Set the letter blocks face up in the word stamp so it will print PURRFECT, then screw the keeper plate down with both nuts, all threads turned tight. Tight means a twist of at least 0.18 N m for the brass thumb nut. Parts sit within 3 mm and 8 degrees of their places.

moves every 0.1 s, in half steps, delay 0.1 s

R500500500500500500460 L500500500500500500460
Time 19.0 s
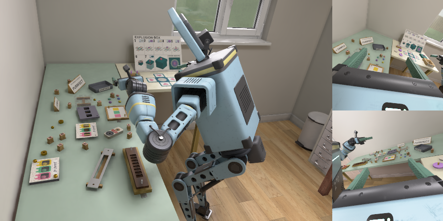C529 R543648666417507444445512583110e618707663 L461629564464515592592489538110e507646445

R493508500509500491460 L490508493500502497460
R482522503522502476460 L473518480499504496460
R469538508538502460460 L449532468499506491460
R460550509550500446460e503420626 L432544458499508488465
R458552511551498444500e484406628 L432546460498508487500
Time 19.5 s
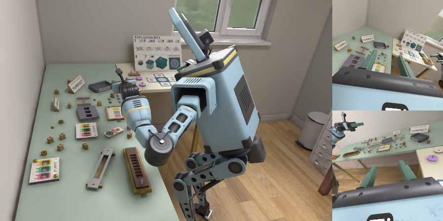C529 R538654667422535449447506585055e620701674 L454633559468517593593485534051e509649445

R464542509543498454500e479406607 L444540471497508490500
R471534508535496463500e479410587 L456534480497506492500
R473530507530494466500 L458534483497504492500
R473528507528492467500 L457532484495504494500e481508514
R464528501522484472500 L453538492493504493500
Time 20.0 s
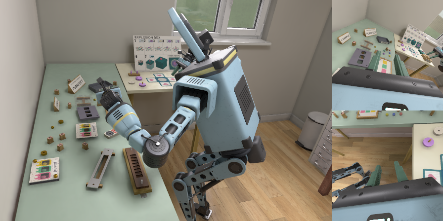C529 R530663668444575465444497583037e614676701 L441642553475520595593478529038e506654448

R455528496512474476500 L450542502491502491500
R451530494509468479500 L449544508489502491500e460518534
R447524489501464487500 L449548518486502491500e454548553
R446512477480460510500e455524488 L448558545480500492500e444552573
R449504470462458525500 L454562573472498496500e434536583
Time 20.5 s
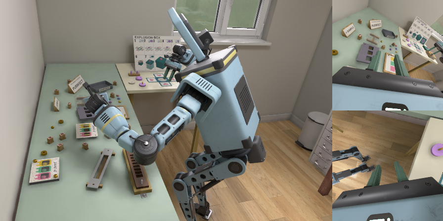C529 R516671667470588462423501564037e594668708 L426655554480532593592473529038e497659456

R462508478464468526500 L466554596469494498500e432516584
R475514486475480520500 L477548608468492501500e435506587
R490508493488492511500 L487542611468490503500e441506592
R498502497 L492536615467490506500
L495534615469488505500
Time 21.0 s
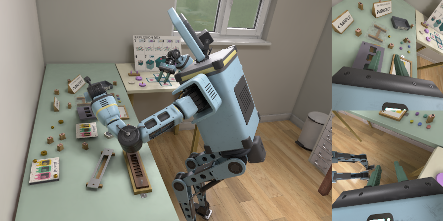C529 R509673662467571437411500546037e591676703 L418669581476557578590483541038e479665480

L495534615469488505500
L495536605472490506500
L497536591476492505500
L499534563484494505500
L499528533490496503500
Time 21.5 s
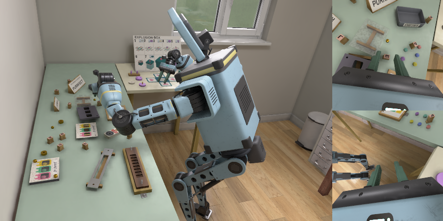C529 R509673662467571437411500547037e591676703 L416678609467574559586498551038e469664510

L498518511
hold
L500500500
hold
L500504500
L497520500
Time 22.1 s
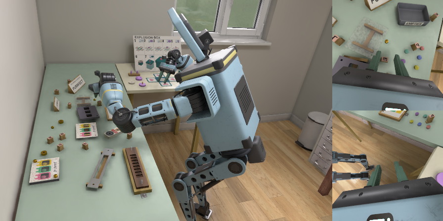C529 R509673662467571437412500547037e591676703 L416682612466575556585500552038e468664515

L497536500
L500542500
L500538500502500499478
L500524500
L500510500
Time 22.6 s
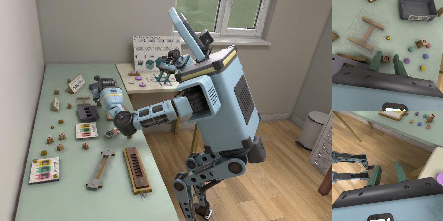C529 R509673662467571437412500547037e591676703 L415690611466575556585499552026e470667515

L500502500
hold
L500502500500500500494
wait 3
R504484519500490497500 L500476500
R511466542504480495500 L504448495
R516450570506474491500e481426536 L524424478497508500500
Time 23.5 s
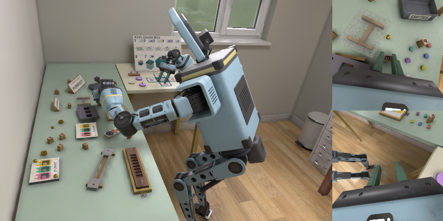C529 R509672664469571437410501544037e590675703 L416689611466575557585499552021e470667514

R520442589506472488500e491392549 L552422455493518497500
R524440604508482487500e503386545 L577438432490526497500
R523452607507496485500e511402532 L595466419489532495500
R518468610506512488500e522420521 L603478413491536494500
R515482613506528491500e531448512 L604482412493538493500
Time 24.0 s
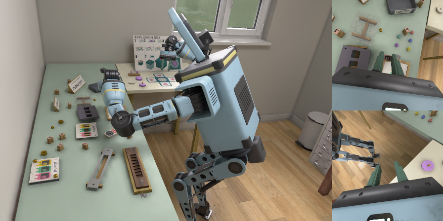C529 R514659685488576437404507528037e589651713 L428674600475578557592501539021e469661501

R513498614504540499500 L604482412494538492500
R509512612504550505500 L606484411494538492500
R507526611501558512500 L606482411498538494500
R507540611500562517500 L606482411498538494500
R506552600500556520500 L601484414500536493500
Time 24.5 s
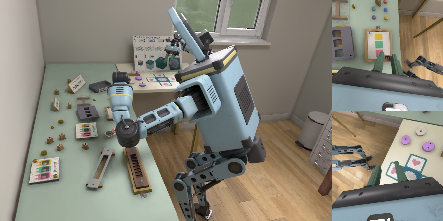C529 R517658718465578447422508563037e601643715 L459669574500582557600498503021e478656476

R503560579499546518500 L590488423501534494500
R501560549498528511500 L568502443502524496500
R500548520499512506500 L540514466502516496500
R498528504 L517512485
L505504496
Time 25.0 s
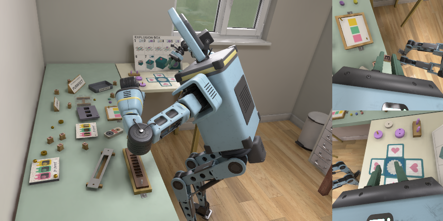C529 R518672736440571462447501585037e614643714 L480668558517582555598494479021e491647457

hold
hold
B500500501
B501503507
B501509518
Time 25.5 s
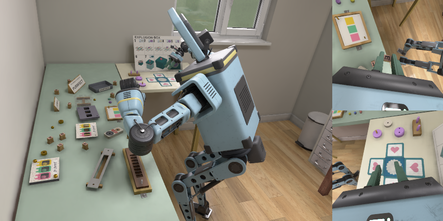C529 R517673736440571462447501585037e614643714 L480668557518581555597494478021e492647456

B502516532
B503522544
B503528554
B503531561
B504534567
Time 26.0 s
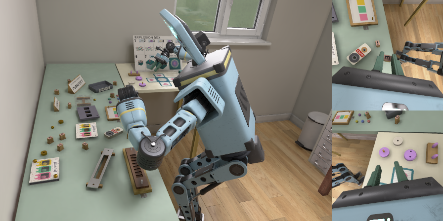C529 R487674713446571454435501576037e591643708 L477668531509582557600494493021e502647437

B504535570
B504535571
B503533568
B503530561
R502500503 B503527553
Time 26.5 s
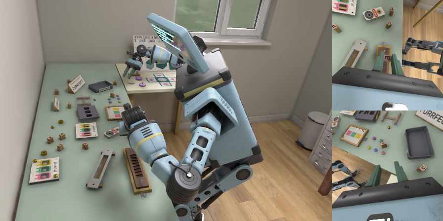C529 R448673670459571443419501559037e546643687 L481668491496581558598494516021e530647402

L501500502 B503522544
B502516532
B501509519
hold
hold
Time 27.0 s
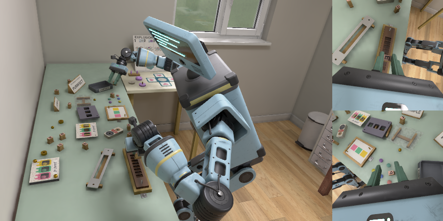C529 R429673639468571437411501546037e524643670 L488668466487581557595494531021e550647386

hold
hold
hold
L502518499
L503536498
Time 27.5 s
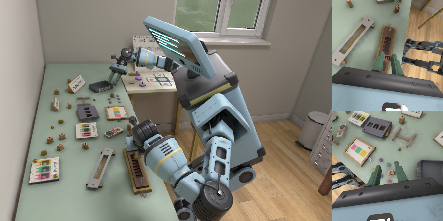C529 R429673640467571437411501546037e524643670 L488669467487581557595494531021e550647386

L503542498
L500534497
L500520500
L500506500
hold
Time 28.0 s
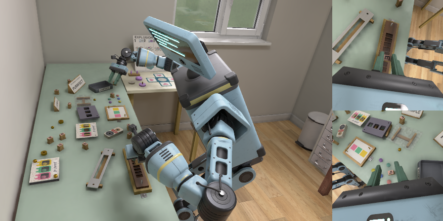C529 R429673640468571437411501546037e524643670 L489677467487581557595494531021e553647386

hold
hold
R500526500 L500510500
R500550497 L502522499497500500500
R499564496 L502532499
R500564497 L502532499
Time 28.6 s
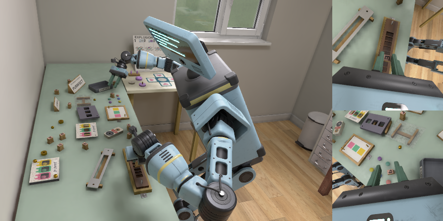C529 R429680639468571437411501546037e524644670 L489680466487582556595494531021e553648386

R502558499 L502526499
R502542499 L500518500
R500524500 L495508504
R500510500500500500479 L492504506
L494504502501500502500
